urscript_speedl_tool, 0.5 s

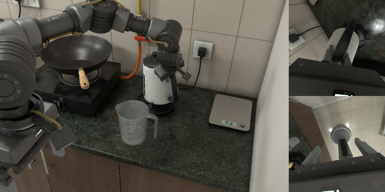R -178 422 334, 0 100 0, -33 0 -94, 110. L 108 695 1048, 11 82 56, -81 40 -43, 25. Camera 893, 0 60 80, 100 0 0

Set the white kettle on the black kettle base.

speedl(in_tool([0.000, 0.000, 0.000, 0.00, 0.00, 0.00]), a=5) # right
rq_move(0) # right
speedl(in_tool([0.000, 0.001, 0.001, 0.00, -0.06, 0.03]), a=5) # left
rq_move(254) # left
